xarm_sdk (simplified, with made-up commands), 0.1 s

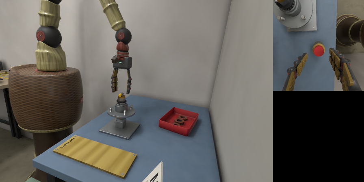R 465 -122 144, -1 0 -100, -93 37 1, 68. Base. Camera 522 -939 378, 3 96 -28, 100 -2 6
arm.set_servo_cartesian([464.5, -121.9, 143.9, 179.6, -0.4, -111.6])
arm.set_gripper_position(437)
base.move(0.0, 0.0, 0.0)

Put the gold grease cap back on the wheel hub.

arm.set_servo_cartesian([464.4, -118.6, 123.4, 179.7, 0.0, -111.6])
base.move(0.1, 0.2, 0.0)
